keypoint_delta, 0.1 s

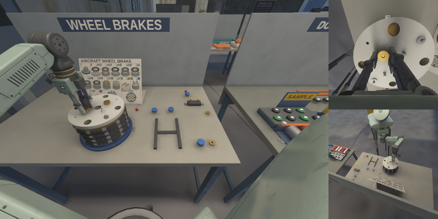R -351 324 403, 0 100 0, 7 0 100, 27. Base. Head -34 40. Camera 508, 0 64 77, 100 0 0

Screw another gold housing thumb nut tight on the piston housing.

R500502501483500513517500487 B500500500 E500500
